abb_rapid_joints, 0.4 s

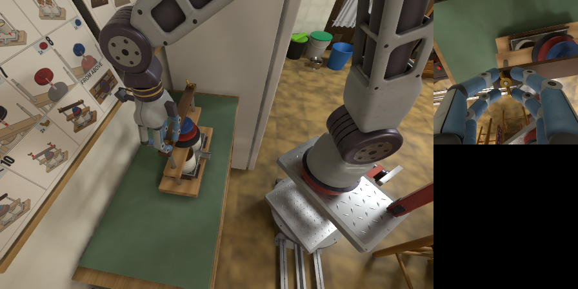R joints 30 16 106 0 58 109, 692 -249 293, 0 0 -100, -76 -65 0, 15, tips 18 -16 146, 18 15 147, -18 16 147, -18 -15 146. Torso joints 454. Base. Camera 742 97 688, -31 -53 -79, -86 51 0
MoveAbsJ [30.0,16.5,105.6,0.2,58.1,109.5], vmax, fine, tool0;
g_MoveTo 14.5;
Set_thumb [18.2,-15.7,146.5];
Set_index [18.4,14.8,146.5];
Set_middle [-18.4,15.8,146.9];
Set_ring [-18.4,-15.2,146.5];
Set_torso [454.2];
Set_base [0.0,0.0,0.0];

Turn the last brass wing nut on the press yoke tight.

MoveAbsJ [30.1,16.4,105.7,0.3,57.9,159.6], vmax, fine, tool0;
g_MoveTo 12.8;
Set_thumb [18.2,-13.8,146.4];
Set_index [18.4,15.3,147.1];
Set_middle [-18.4,14.6,146.6];
Set_ring [-18.4,-15.4,146.6];
